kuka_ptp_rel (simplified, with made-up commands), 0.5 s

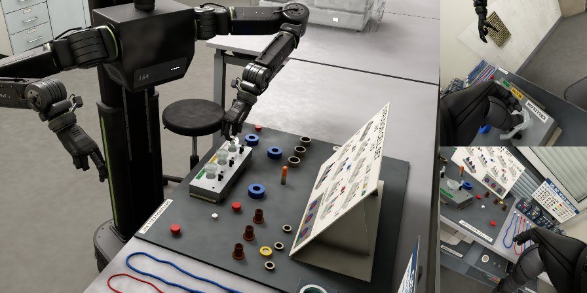R joints 120 112 -115 135 78 -64 12, 362 -371 980, 0 0 -100, 97 26 0, 81, tips 13 -11 103, 20 89 104, 5 90 105, -9 33 57, -18 33 51. L joints 98 58 -119 133 82 -34 -6, 354 100 896, -1 0 -100, -18 98 0, 6, tips 13 -29 105, 20 -44 104, 6 -51 106, -9 -36 47, -18 -35 43. Torso joints 705. Base. Camera 1211 -694 1602, -63 55 -54, 65 76 3

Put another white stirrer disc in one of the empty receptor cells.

R: GRIP(51.7)
R: SET_thumb({thumb_x 0.4, thumb_y 18.7, thumb_z 1.2})
R: SET_index({index_x -0.2, index_y -21.5, index_z 1.3})
R: SET_middle({middle_x -0.1, middle_y -19.3, middle_z 0.0})
R: SET_ring({ring_x 0.1, ring_y 0.2, ring_z -1.0})
L: GRIP(10.7)
L: SET_thumb({thumb_x 1.9, thumb_y 14.7, thumb_z 3.9})
L: SET_index({index_x 0.0, index_y -3.2, index_z 0.0})
L: SET_middle({middle_x 0.5, middle_y -13.3, middle_z 5.0})
